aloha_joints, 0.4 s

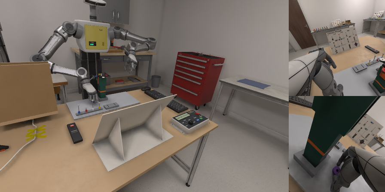R joints 26 48 -59 108 13 -58 62, 583 -213 18, 0 0 -100, 98 18 0, 19, tips 16 26 122, 18 75 124, 7 47 80, -11 43 71. L joints 61 58 -78 128 30 -59 106, 596 79 244, 0 -41 -91, -100 0 0, 36, tips 13 -15 126, 16 -86 128, 7 -47 80, -11 -44 71. Torso joints 719. Base. Camera 1585 -525 557, -70 58 -42, 60 80 10
[1.073, 1.017, -1.357, 2.227, 0.525, -1.027, 1.850, 0.35, 0.013, -0.015, 0.126, 0.016, -0.086, 0.128, 0.007, -0.047, 0.080, -0.011, -0.044, 0.071, 0.447, 0.829, -1.033, 1.888, 0.236, -1.013, 1.074, 0.18, 0.016, 0.026, 0.122, 0.018, 0.075, 0.124, 0.007, 0.047, 0.080, -0.011, 0.043, 0.071, 0.719, 0.000, 0.000, 0.000]

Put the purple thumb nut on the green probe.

[1.073, 1.017, -1.357, 2.227, 0.525, -1.026, 1.850, 0.35, 0.013, -0.015, 0.126, 0.016, -0.086, 0.128, 0.007, -0.047, 0.080, -0.011, -0.044, 0.071, 0.445, 0.829, -1.032, 1.889, 0.232, -1.012, 1.075, 0.13, 0.017, 0.030, 0.122, 0.018, 0.070, 0.124, 0.007, 0.047, 0.080, -0.011, 0.043, 0.071, 0.719, 0.000, 0.000, 0.000]
